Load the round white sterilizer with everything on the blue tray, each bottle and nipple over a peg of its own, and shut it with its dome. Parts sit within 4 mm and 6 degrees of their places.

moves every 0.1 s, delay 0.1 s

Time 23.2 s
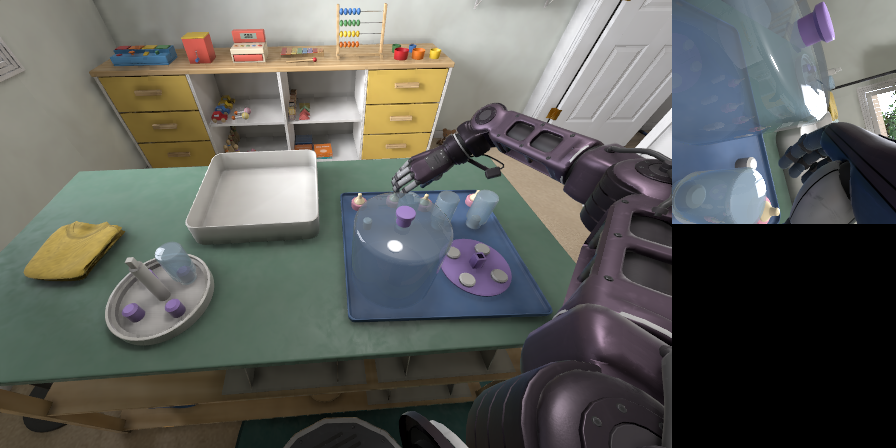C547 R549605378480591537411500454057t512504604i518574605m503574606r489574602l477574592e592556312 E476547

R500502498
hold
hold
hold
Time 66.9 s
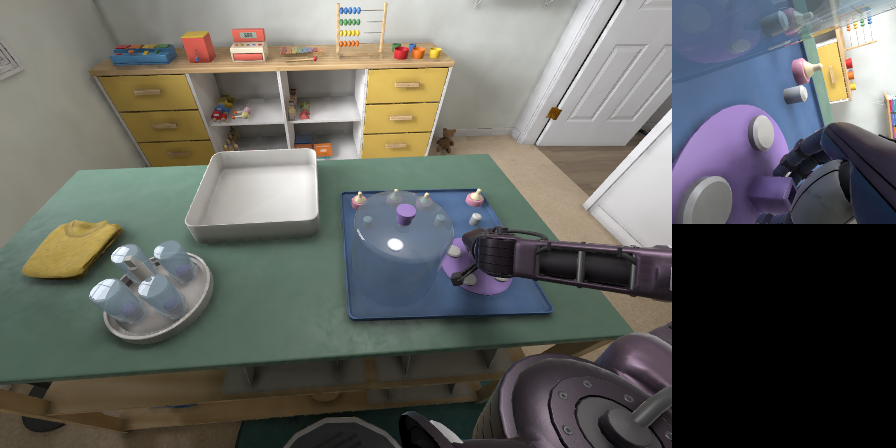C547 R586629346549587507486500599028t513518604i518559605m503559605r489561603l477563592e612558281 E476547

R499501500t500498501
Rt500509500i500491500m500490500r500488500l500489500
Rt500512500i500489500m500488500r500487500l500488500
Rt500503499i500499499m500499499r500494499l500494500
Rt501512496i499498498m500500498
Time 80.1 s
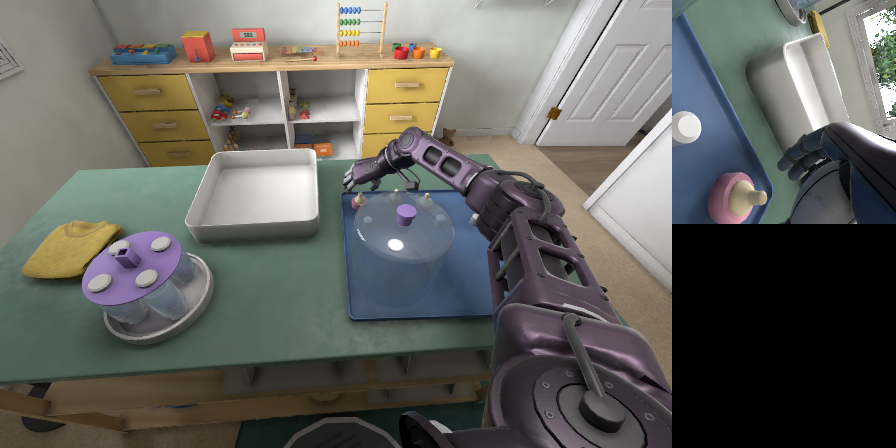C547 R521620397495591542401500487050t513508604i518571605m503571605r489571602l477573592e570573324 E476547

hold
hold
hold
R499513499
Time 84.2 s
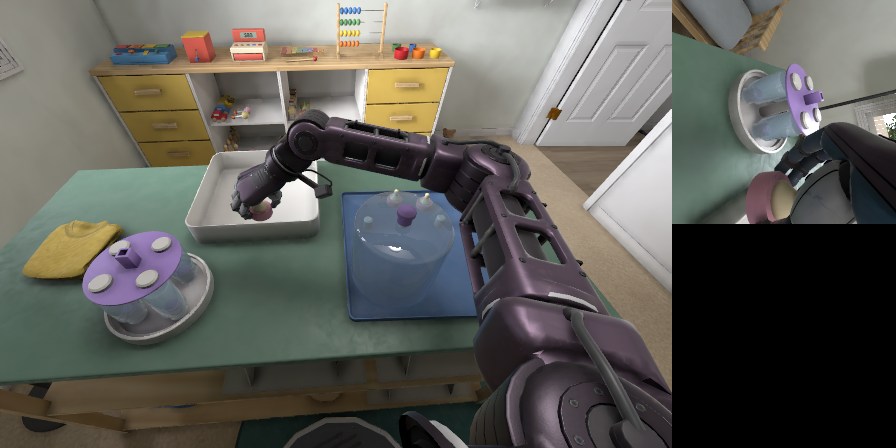C547 R463595349479591536414500449039t513512605i518564605m503564605r489558602l477559591e555563331 E476547

R455497464500493500500e462493504
R456497464500493501500e461494502
R456498464500493501500e459494500
R456499464500494500500e455495497
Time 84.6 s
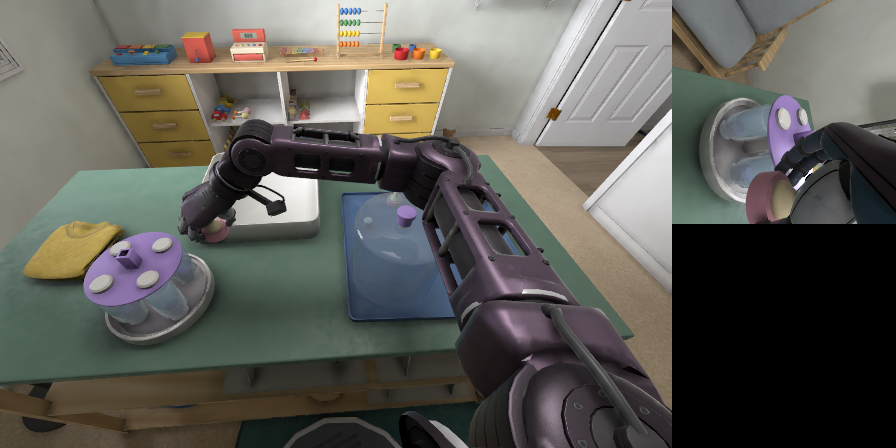C547 R445594334475591534420500440039t513512605i518564605m503564605r489558602l477559591e539562332 E476547

R456500466500495500500e455496494
R458503466500495500500e457496492
R466508472500496500500t500513498i499493499m501495499e467499492
R478512481500498501500t501514498
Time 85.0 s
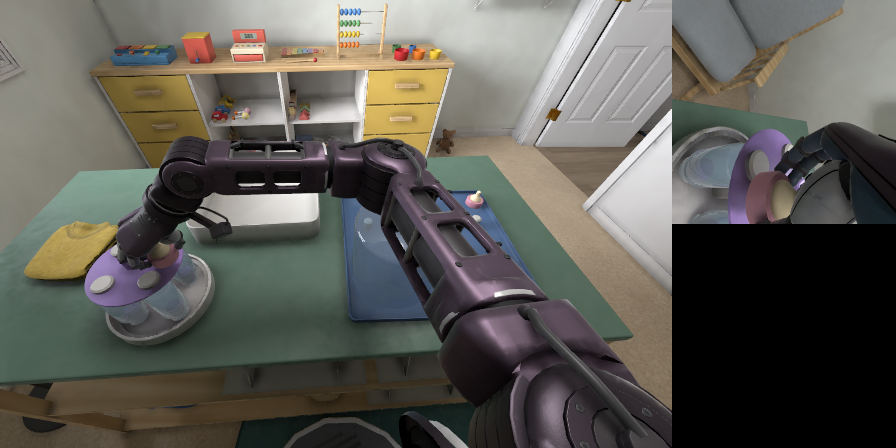C547 R427594320473591532425500434039t513512605i518564605m503564605r489558602l477559591e521561330 E476547

R488512490t501513498
Rt501511498i500494499
hold
hold
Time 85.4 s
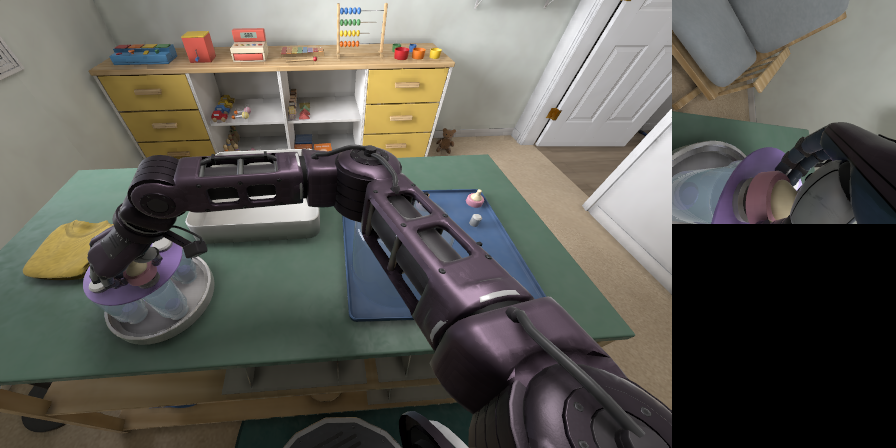C547 R421597315472591531426500433039t513512604i518564605m503564605r489558602l477559591e514562328 E476547

Rt500511499
hold
R501502499
hold
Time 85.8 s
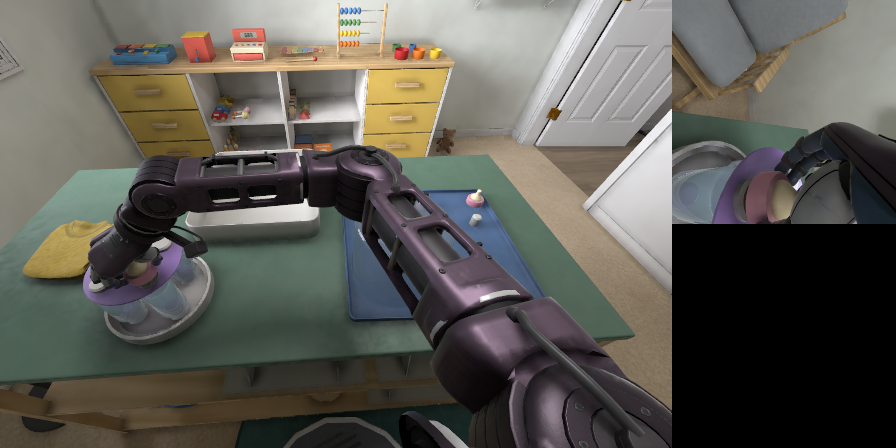C547 R421597315471591531426500433039t513512604i518564605m503564605r489558602l477559591e514562328 E476547

hold
hold
R500504498
R500508498
R500510498
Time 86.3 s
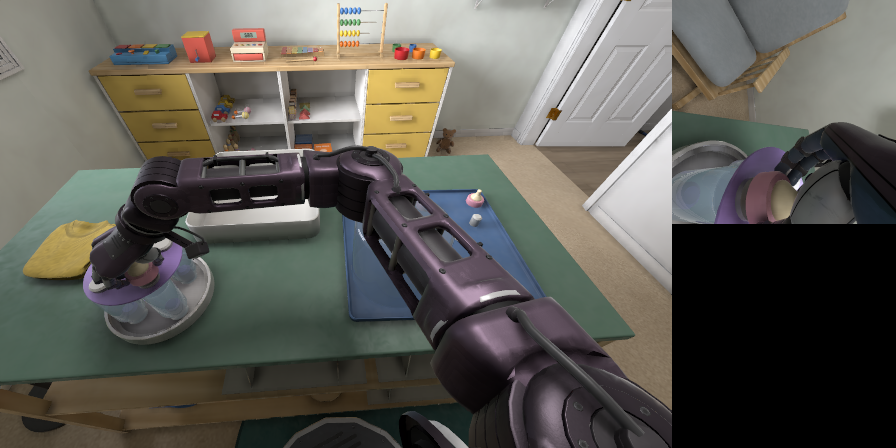C547 R421598315471591531426500433039t513512604i518564605m503564605r489558602l477559591e515563328 E476547

R500510498
hold
hold
R500501499
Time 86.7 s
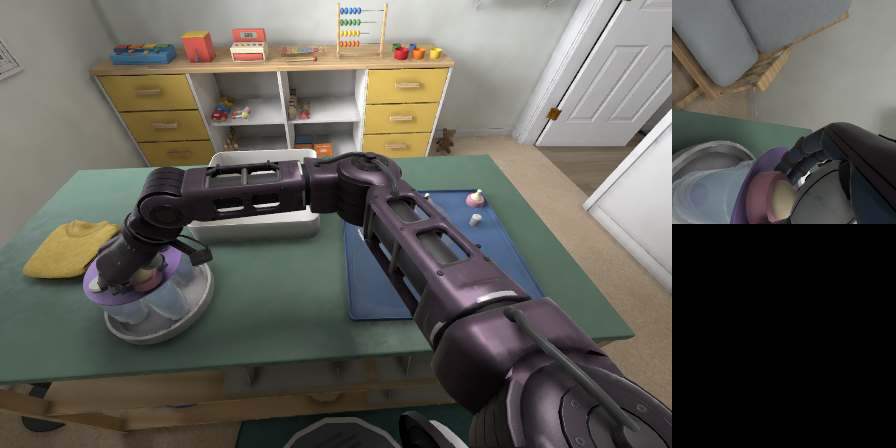C547 R422601315471591531426500433039t513512604i518564605m503564605r489558602l477559591e515565328 E476547

Rt502512498m500496499
hold
Rt501506500i499497500m500498500
Rt499500500i500499500m500499500
Rt499497500i500502500m500502500r500502500l500502500
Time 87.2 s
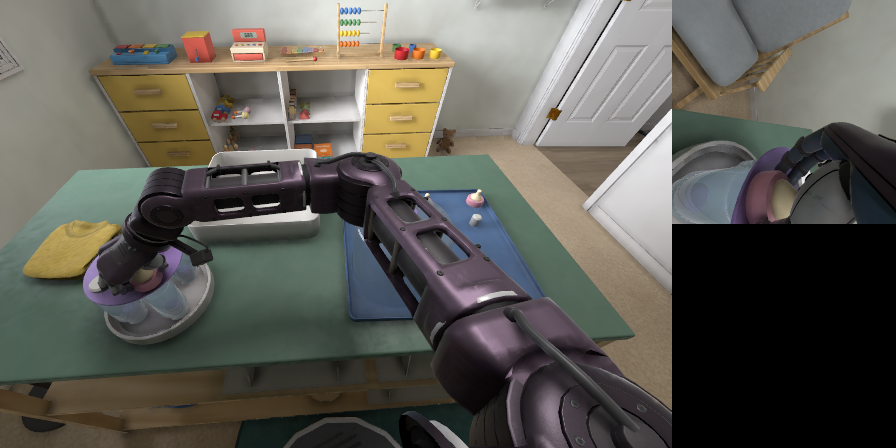C547 R422601315471591531426500433040t514512604i518564605m503564606r489558602l477559591e515565328 E476547

Rt499496500i500504500m500504500r500505500l500505500
Rt500495500i500507500m500507500r500511500l500512500
Rt500498500i500505500m500505500r500511500l501509500
Rl500508500
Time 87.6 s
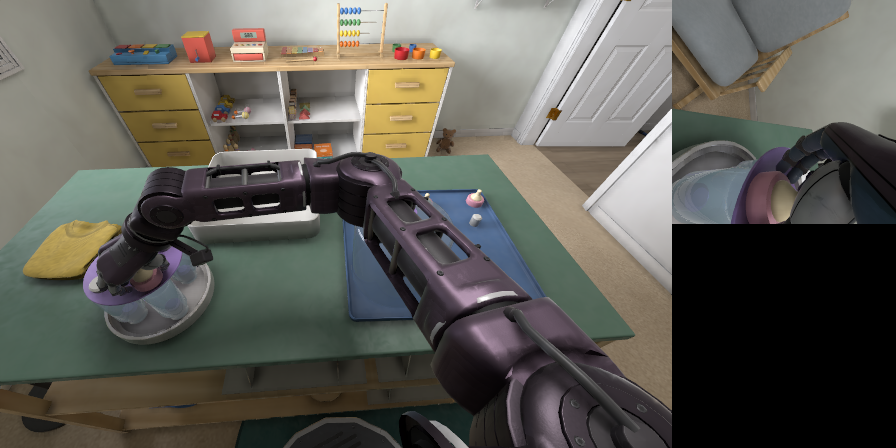C547 R422601315471591531426500433048t513507604i518568605m503569606r489564602l477565592e515565328 E476547

Rt500501500
R500494499
R500482499
R502472499
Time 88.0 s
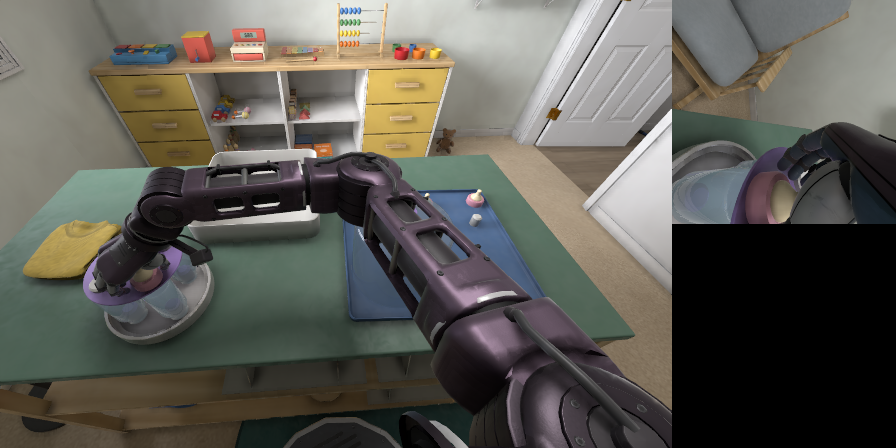C547 R422601315471591531426500433051t513507604i518571605m503571606r489571602l477573592e515564328 E476547

R507465498501501500500
R520467501501504500500
R537474507500506500500e536478509
R549485514500507500500
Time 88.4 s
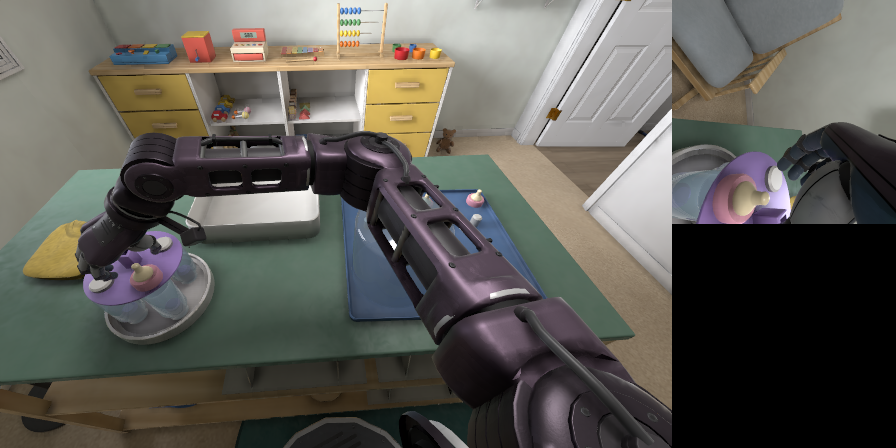C547 R426588315472590532425500434051t513507604i518571605m503571606r489571602l477573592e518557330 E476547

R554493520501508500500
R553498524501509499500
R551501527500509499500
R549503529500510500500
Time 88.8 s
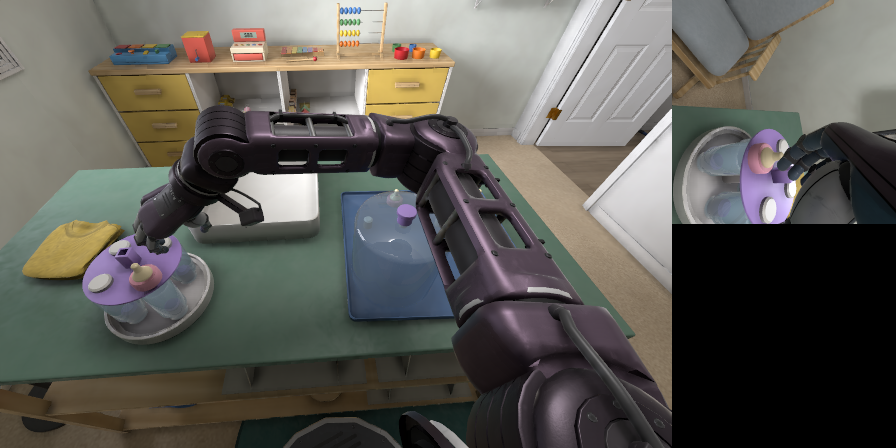C547 R446583323475590536418500443051t513507604i518571605m503571606r489571602l477573592e539554333 E476547

R549505531501510500500e550500492
R548505530501511499500e548497489
R548505531501511499500
R548506532501511499500
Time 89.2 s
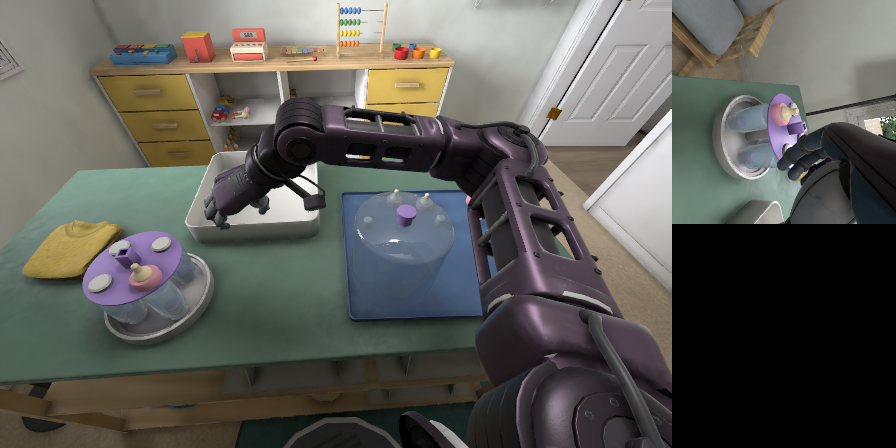C547 R467584336481590540410500456051t513507604i518571605m503571606r489571602l477573592e560555330 E476547

R547507532501512500500
R547509532501512500500
R547509532501512500500
R546509533501512500500
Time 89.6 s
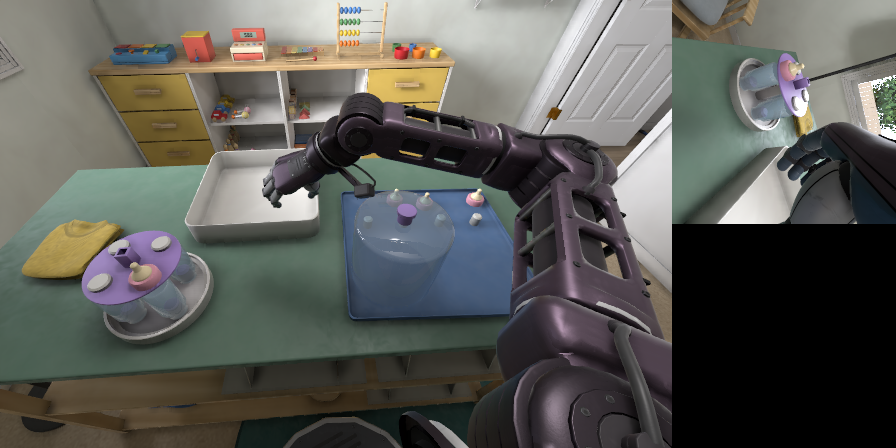C547 R487586350487589544404501471051t513507604i518571605m503571606r489571602l477573592e577557323 E476547

R546510532501512499500e526499482
R546511532502512499500e522499483
R547512531502512500500e521498483
R547514531501512500500
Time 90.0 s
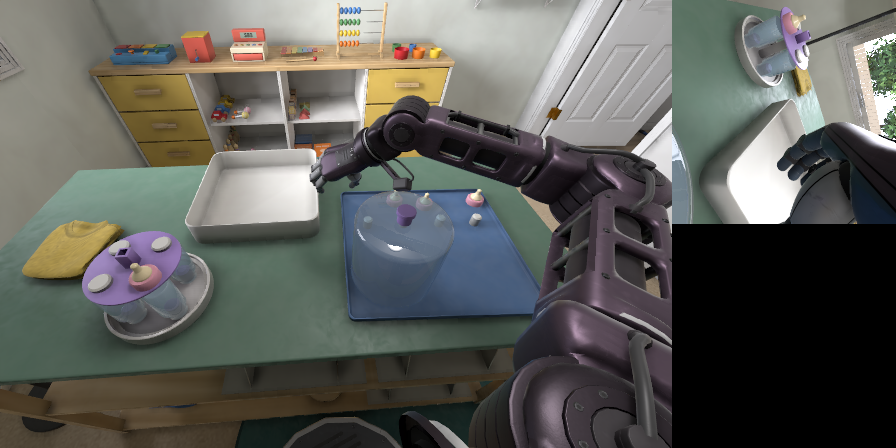C547 R506590364495588546401501488051t513507604i518571605m503571606r489571602l477573592e588558316 E476547

R547514531501512500500
R546515529501511500500
R546517528502511499500
R548519527502511499500
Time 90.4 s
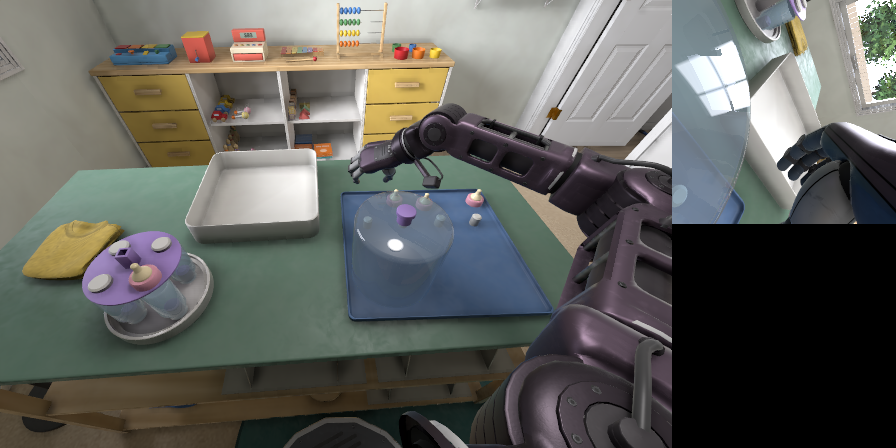C547 R526596377502588547400500504051t513507604i518571605m503571606r489571602l477573592e594559310 E476547

R548520526501510500500
R547522524501509500500
R546525522501509500500
R546528519501508499500
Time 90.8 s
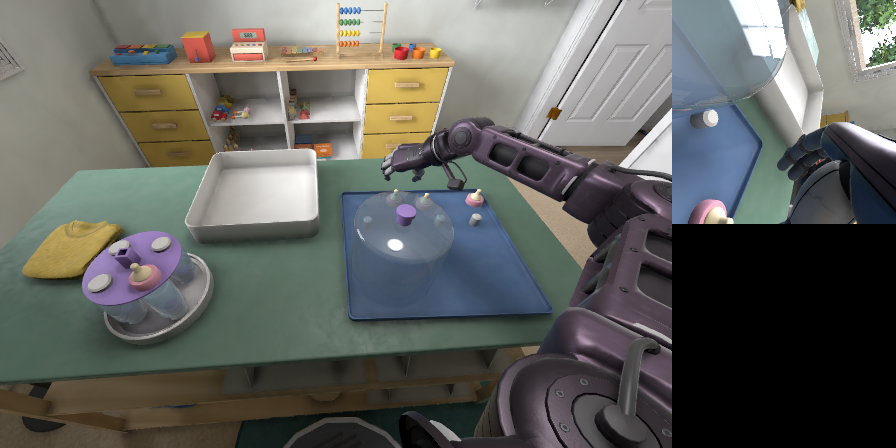C547 R546604389509587548402500518051t513507604i518571605m503571606r489571602l477573592e596561308 E476547

R543530515501507499500
R536530511501506499500
R523526506501504500500
R512518502
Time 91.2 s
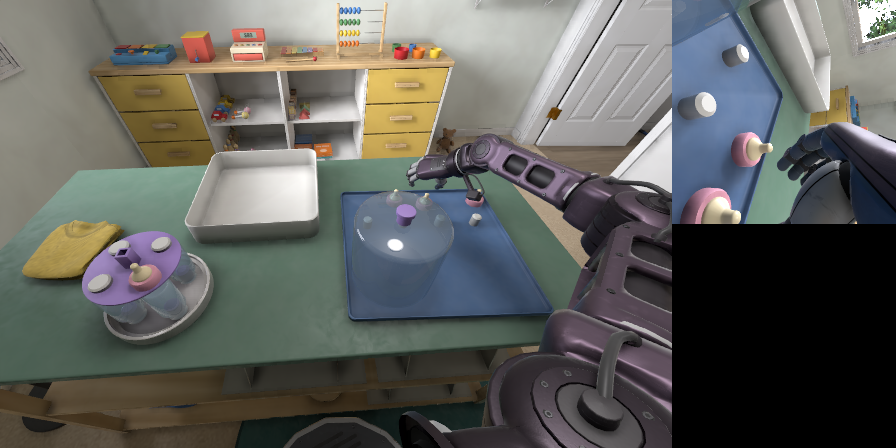C547 R564616396514587547404500528051t513507604i518571605m503571606r489571602l477573592e595565308 E476547

R505509500
hold
hold
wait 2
R499500499
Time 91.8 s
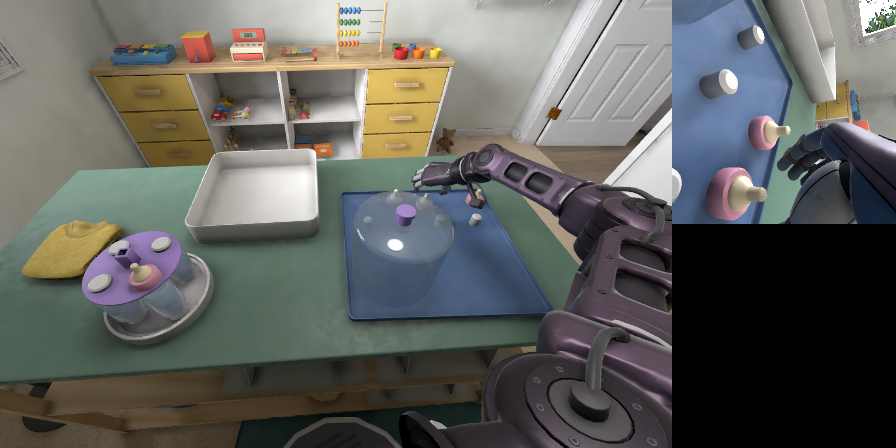C547 R567621397515587548405500530051t513507604i518571605m503571606r489571602l477573592e595567308 E476547

R498500499
hold
hold
hold
R499513500e497500503
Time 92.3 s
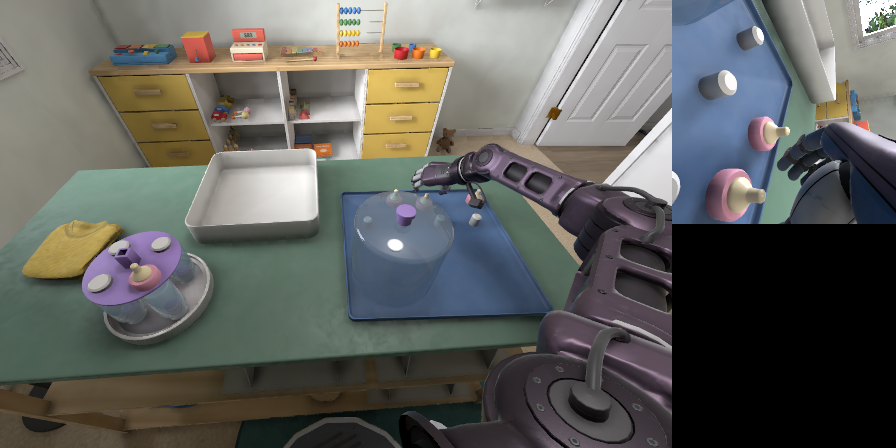C547 R567621397515587548405500530051t513507604i518571605m503571606r489571602l477573592e595567308 E476547

R499525500
R500529499
R500526499
R500516499
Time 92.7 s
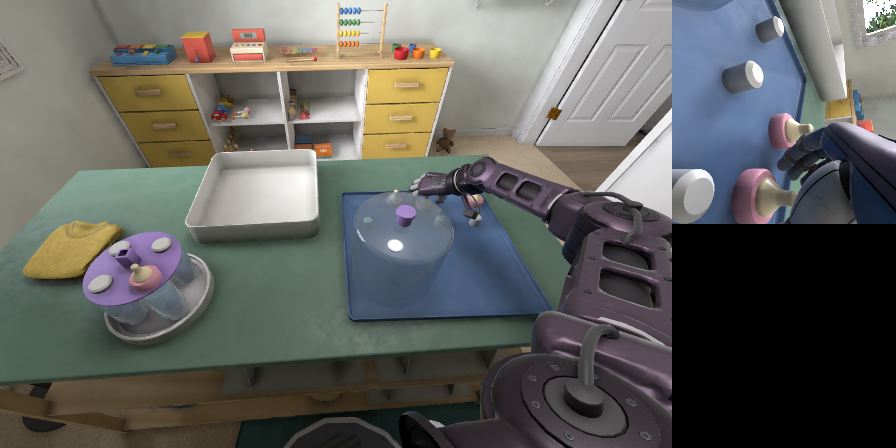C547 R567630397515587547405500530051t513507604i518571605m503571606r489571602l477573592e593570309 E476547

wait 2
R499500499
hold
Rt500511500i500489500m500489500r500490500l500489500
Rt500506500i499497500m500498499r500494500l500494500
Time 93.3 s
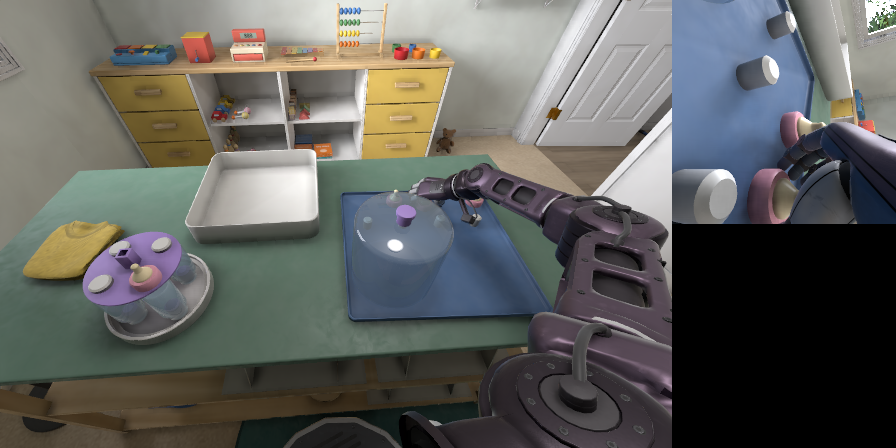C547 R567633397515587548405500530051t513507604i518571605m503571606r489571602l477573592e592572310 E476547

Ri500497500m500496499
Rt500503499i500498499m500498499r500495500l500496500
Rt500508499i500493499m500495499
Rt501514498i499491499m500494499
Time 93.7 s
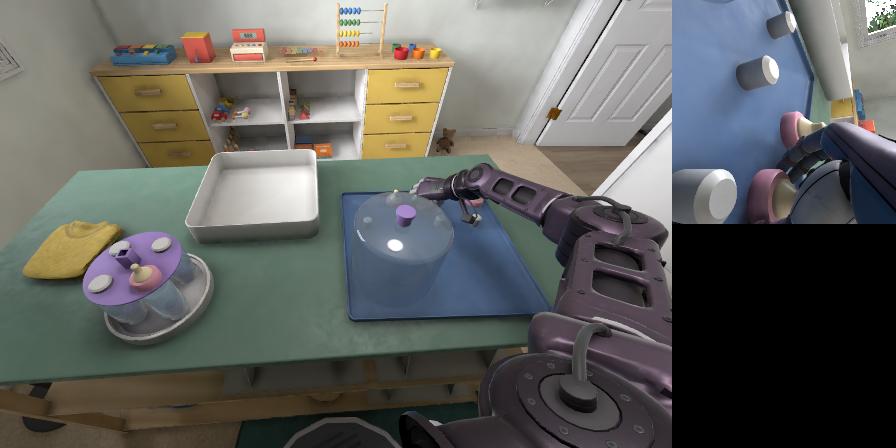C547 R567633397515587548405500530042t513512604i518566605m503567605r489564602l477566592e592572310 E476547

Rt501515498
R499499499t501516497r500499500l500499500
R499495499t501515498i500492499m500494500l500499500
R500490500i500491499m501494499
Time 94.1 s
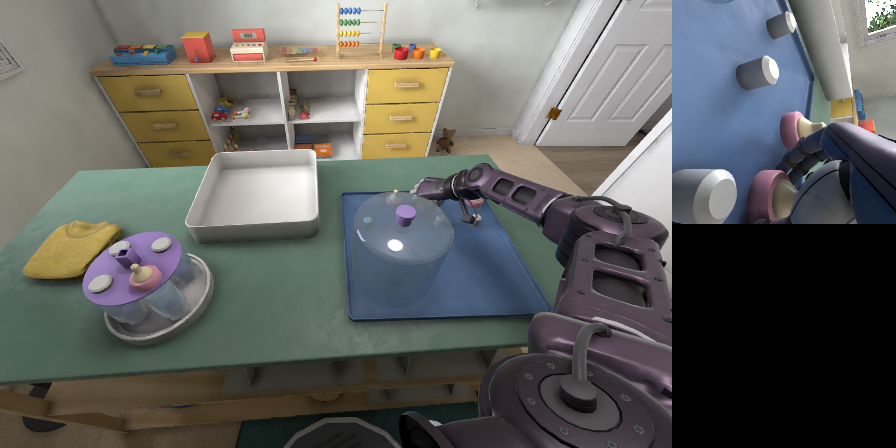C547 R567633397515587548405500530039t513513604i517565605m503566605r489560602l477562592e592572310 E476547

R496482500
R487470501
R477462500
R469458499500499500500
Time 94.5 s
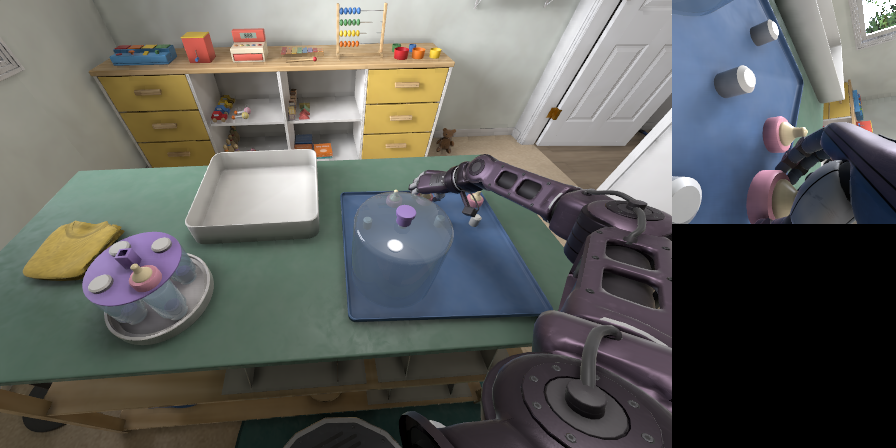C547 R565625397515587548405500530039t513513604i518565605m504565605r489559602l477561592e593568309 E476547

R463458496
R459461493500498500500
R456465489
R453470486500498500500e495486507
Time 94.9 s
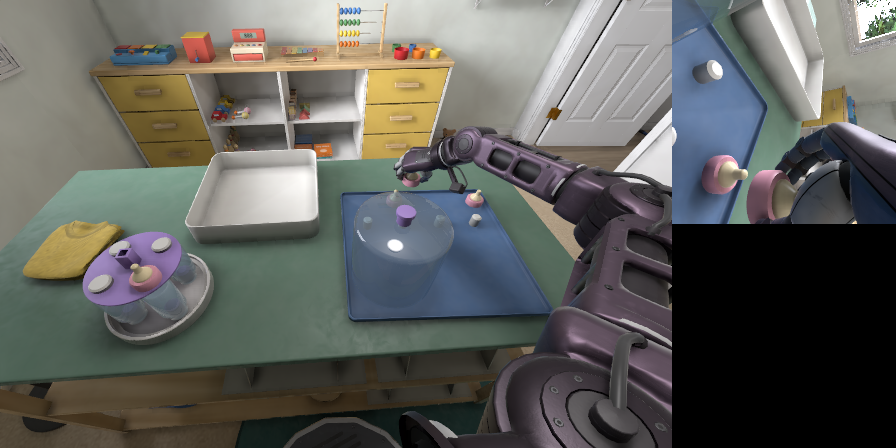C547 R551608396514587548404500528039t513513604i518565605m504565605r489559602l477561592e594563310 E476547

R451474483e493489507
R450477481500498500500e491492509
R450483478e488494511
R449486476500498500500
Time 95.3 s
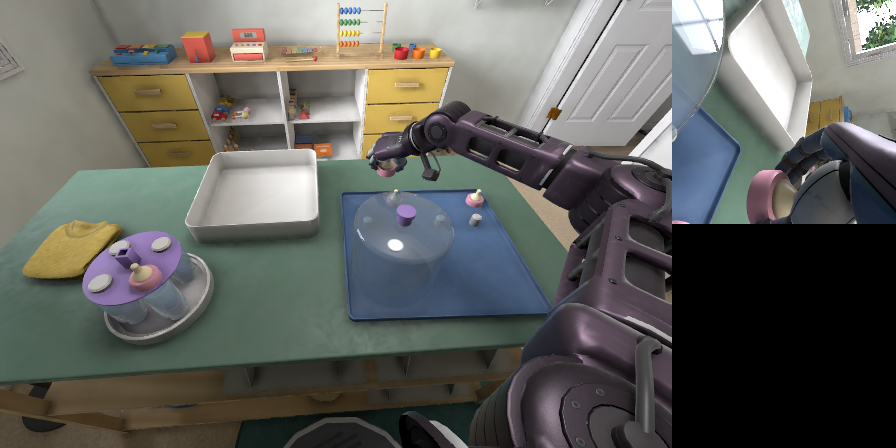C547 R531596389513586549403500526039t513513604i518565605m504565605r489559602l477561592e591559313 E476547

R448490474499498501500
R449493474499498501500
R449496473500498500500
R449498472500497500500
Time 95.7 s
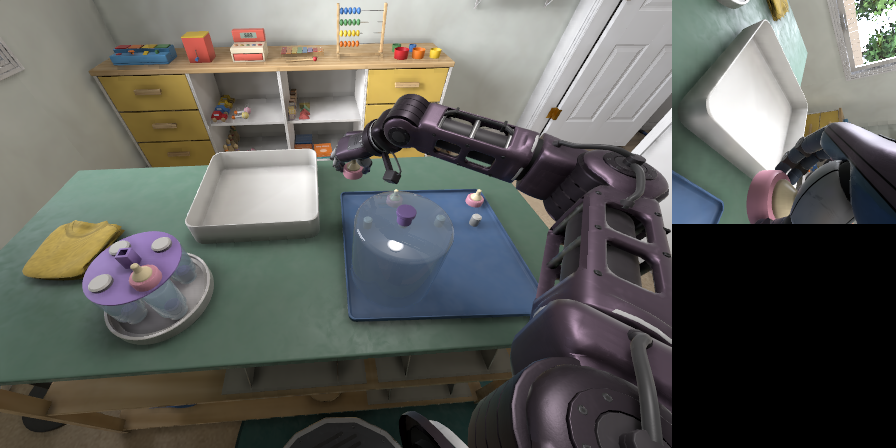C547 R510591379512587548403500524039t513513604i518565605m504565605r489559602l477561592e584557319 E476547

R449499471e472495517
R450501471500498500500
R450502471500498500500
R450504471500498500500
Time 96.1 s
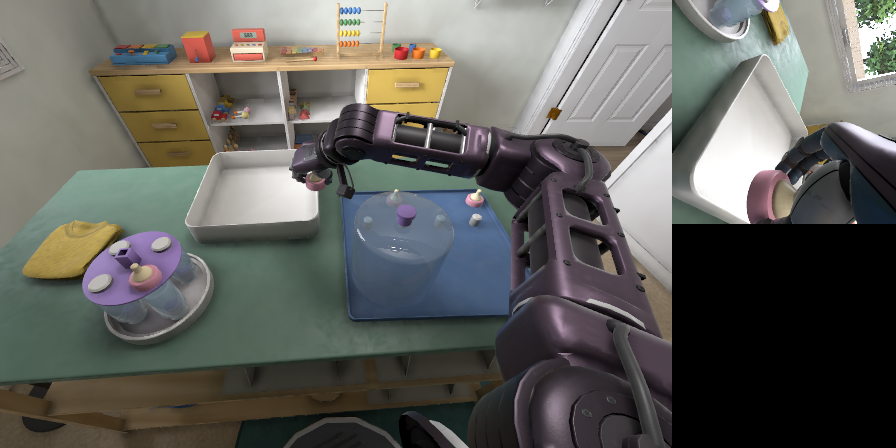C547 R490590367510587549402500521039t513513604i518565605m504565605r489559602l477561592e572557326 E476547

R449504472500498500500
R448504471500498500500
R448504472500498500500e453497510
R449505473500498501500
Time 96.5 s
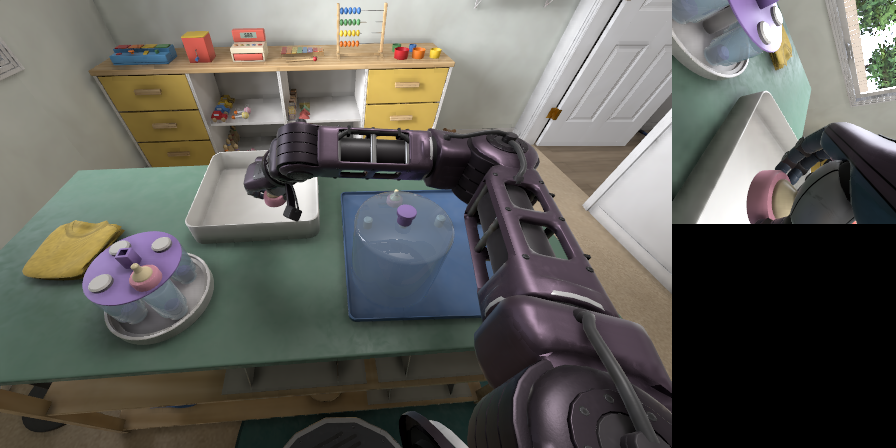C547 R469592356509587549402500518039t513513604i518565605m504565605r489559602l477561592e554558331 E476547

R449504474500498501500
R448504473500498500500e448495500
R448504475501498500500t500515497i500492499m499494499e449488496
R447503476501498500500
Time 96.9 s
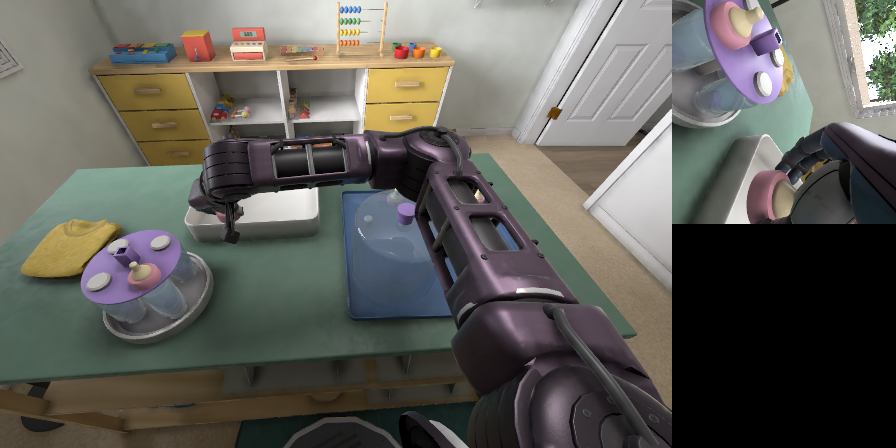C547 R448592345508587549401500516039t513513604i518565605m504565605r489559602l477561592e534557332 E476547

R447502479
R449503482
R457505487500499501500e459497485
R470510491e473498489
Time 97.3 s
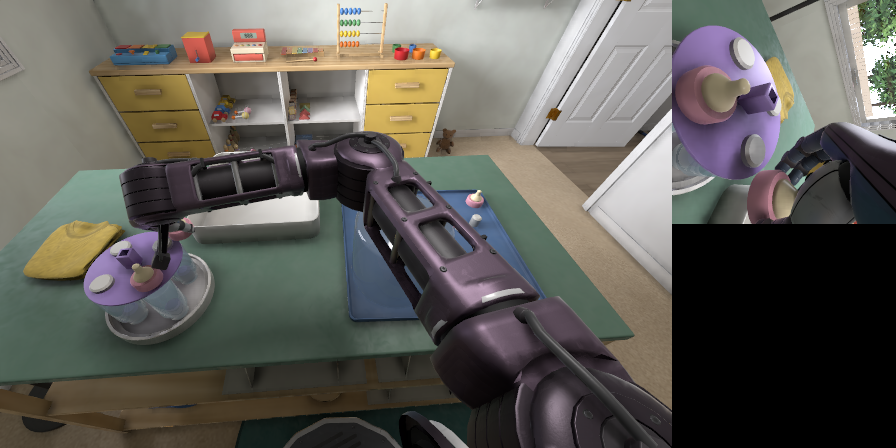C547 R427595336508587549401501514039t512514604i518565606m502566606r489559602l477561592e512557327 E476547

R484510496501499501500
hold
R499501500
hold
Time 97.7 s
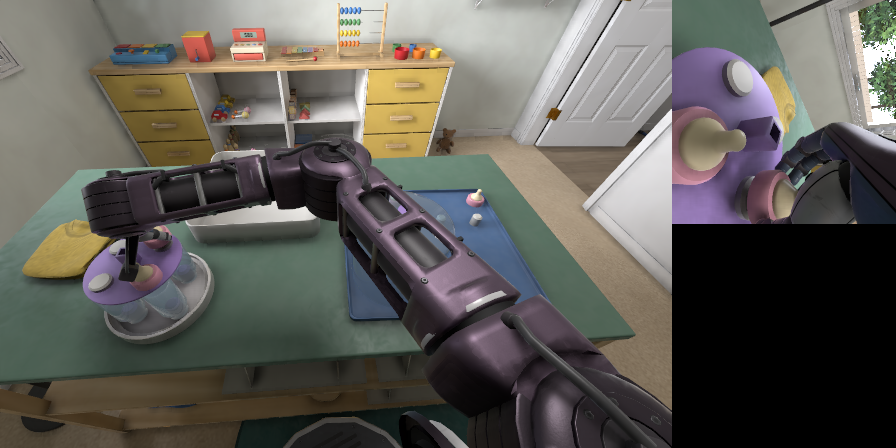C547 R418597334507587550401500513039t512514604i518565606m502566606r489559602l477561592e504557324 E476547

hold
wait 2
R501501499
hold
hold
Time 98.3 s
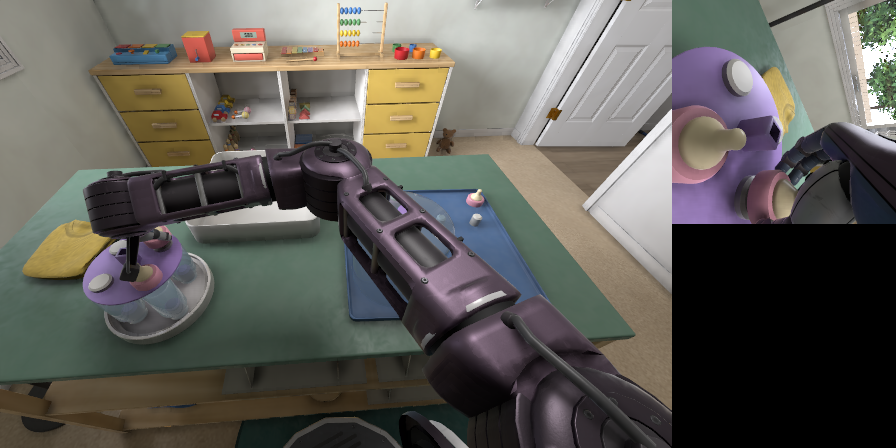C547 R418597334506587550401500513039t512514604i518565606m502566606r489559602l477561592e504557324 E476547

hold
R500502498498500500500
R501503498497500500500
R501505498497500500500
R500507498498500500500
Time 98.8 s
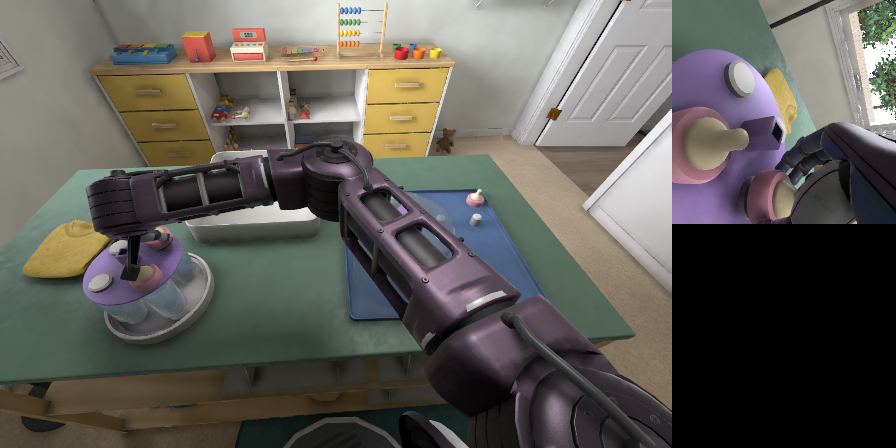C547 R419598334506588547401500513039t512514604i518565606m502566606r489559602l477561592e505558324 E476547

R500508499
R500509499
R500506499
hold
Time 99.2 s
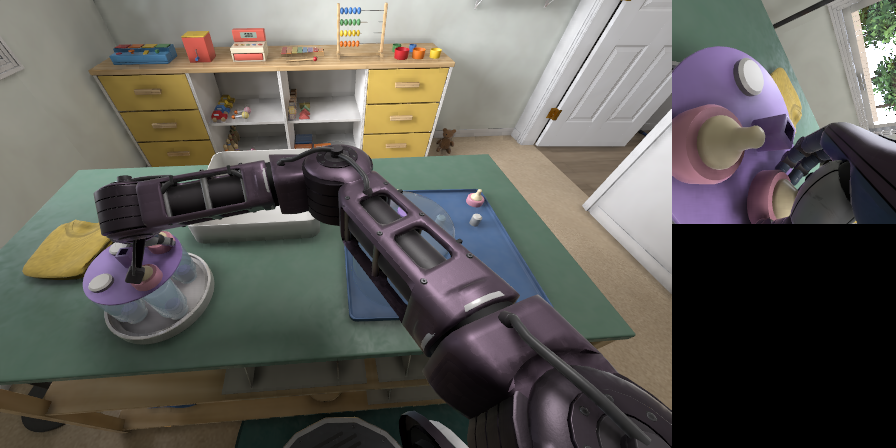C547 R419601334506589546401500513039t512514604i518565606m502566606r489559602l477561592e505560324 E476547

hold
Rt500512498i500493499m501495499
Rt500504500i500497500m500498500
Rt500499500i500501500m500501500r500501500l500501500
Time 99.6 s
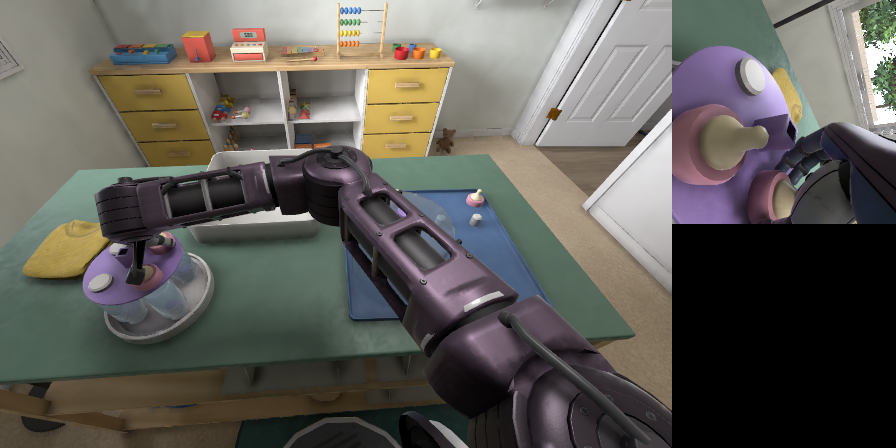C547 R419601334506589546401500513039t512513604i518565606m503566606r489559602l477561592e505560324 E476547

Rt500497500i500503500m500503500r500503500l500503500
Rt500496500i500505500m500505500r500506500l500506500
Rt500495500i500505500m500505500r500511500l501508500
Rt500497500m500503500l501507500
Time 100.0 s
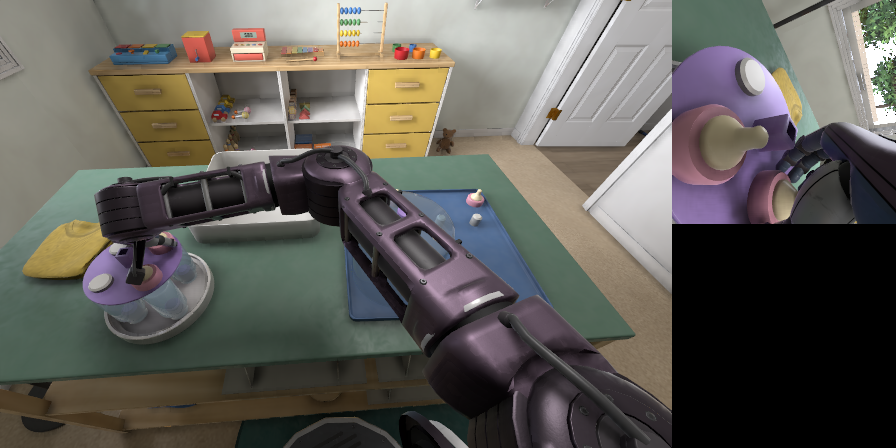C547 R419601334506589546401500513047t512510604i518569606m503570606r489564602l477565592e505560324 E476547

hold
R500500499i499500500m501500500l500503500
R500490499
R500478500
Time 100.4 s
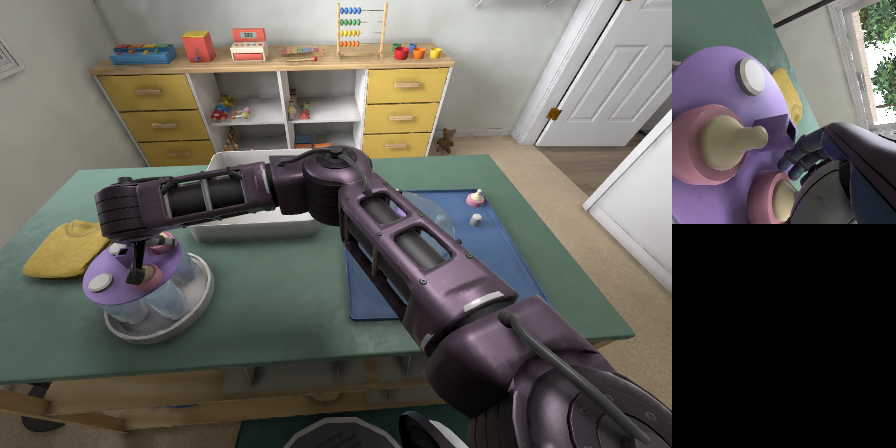C547 R419601334506589546401500513051t512507604i518571606m503572606r489571602l477572592e505560324 E476547

R502470505t501500500
R505470513m500499499
R515475526
R526484536501499500500
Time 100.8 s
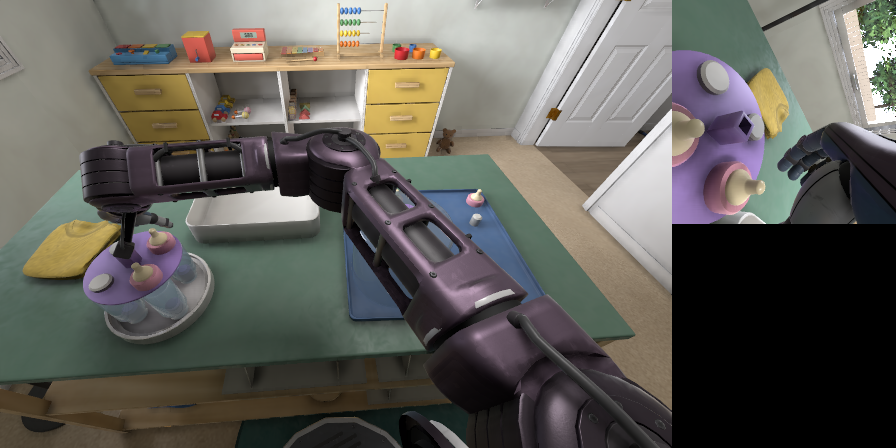C547 R420589338506589546401500513051t513507604i517571606m503571605r489571602l477573592e506554325 E476547

R537492540e538493513
R543498537501499500500e543496513
R547501533502499500500e547498511
R548503530
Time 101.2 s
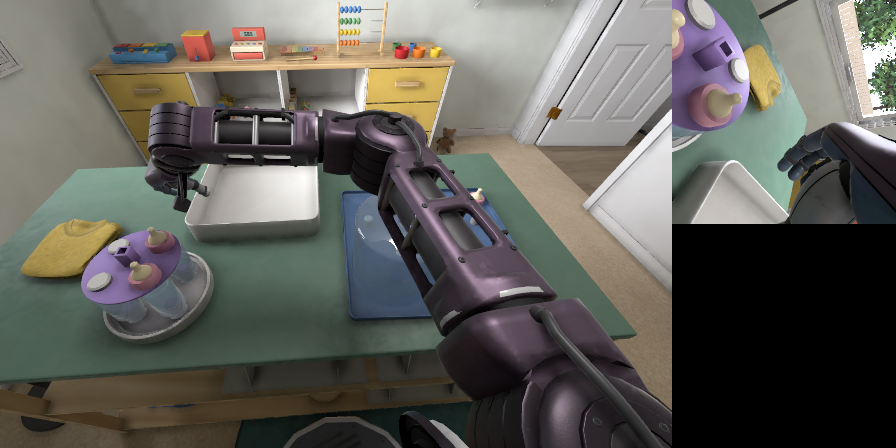C547 R435586354505588547401500512051t513507604i517571606m503571605r489571602l477573592e520552330 E476547

R550507527502500500500
R551506525
R551507522502499499500
R552507521
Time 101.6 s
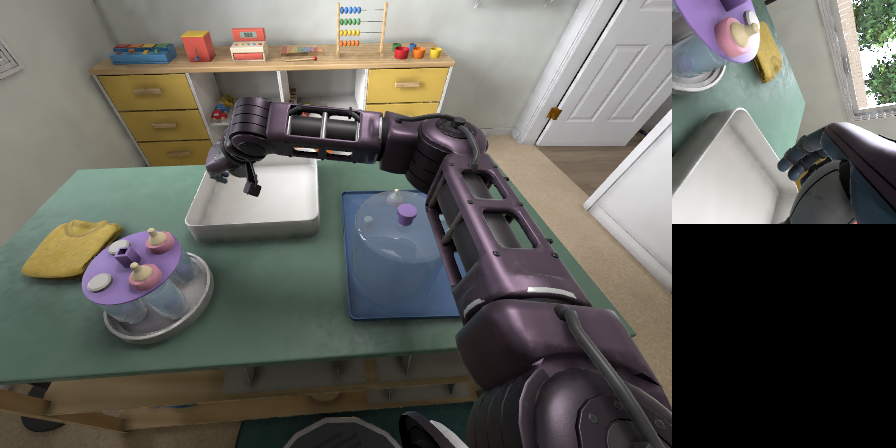C547 R456587366505587550401499511051t513507604i517571606m503571605r489571602l477573592e540554333 E476547

R552508519502499499500e545501493
R554508519e546501490
R554508518502499500500e544500488
R554508518502499500500
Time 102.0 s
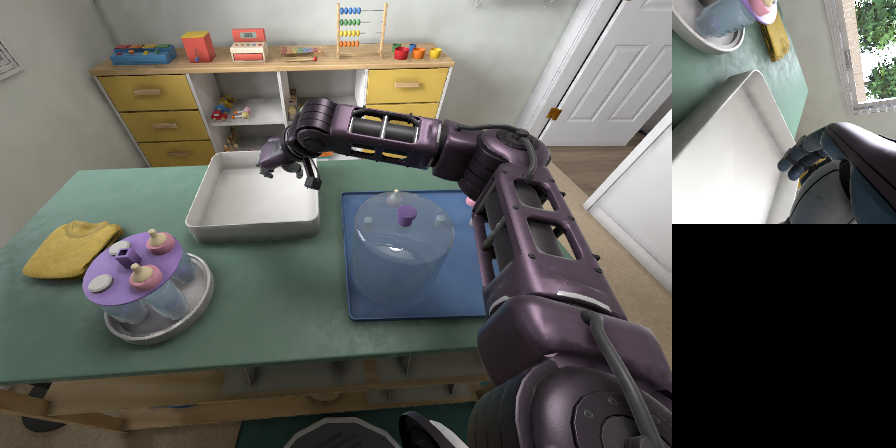C547 R478591375505585552400500509051t513507604i517571606m503571605r489571602l477573592e559557330 E476547

R553508517502499499500
R554508516502499499500
R554507516
R555507516501499500500
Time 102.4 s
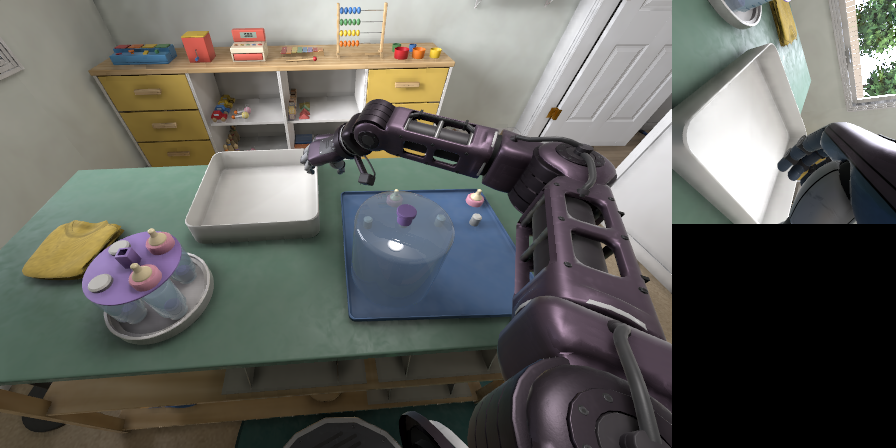C547 R500594382504584554400500508051t513507604i517571606m503571605r489571602l477573592e576558324 E476547

R554508516502499500500
R554509516
R553510517502499499500
R552512518e513501489
